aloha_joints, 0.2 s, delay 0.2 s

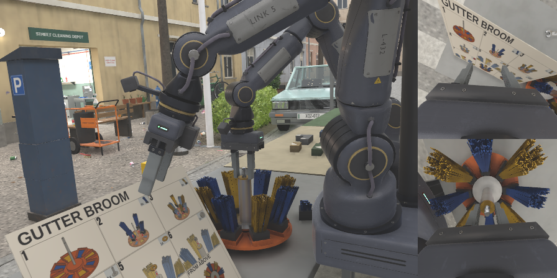R joints -46 42 -8 101 -13 52 -41, 377 51 196, 0 0 -100, 100 0 0, 33. L joints 28 -9 -7 114 -15 41 -9, 346 462 303, 37 15 -92, 37 -93 0, 66. Torso joints 570. Base. Camera -47 905 473, 52 -84 -18, -85 -52 -6
[0.490, -0.152, -0.123, 1.982, -0.269, 0.719, -0.157, 0.60, -0.811, 0.728, -0.139, 1.758, -0.223, 0.899, -0.715, 0.30, 0.570, 0.000, 0.000, 0.000]

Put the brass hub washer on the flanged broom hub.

[0.490, -0.152, -0.123, 1.982, -0.269, 0.719, -0.157, 0.60, -0.812, 0.728, -0.139, 1.758, -0.223, 0.901, -0.714, 0.44, 0.570, 0.000, 0.000, 0.000]
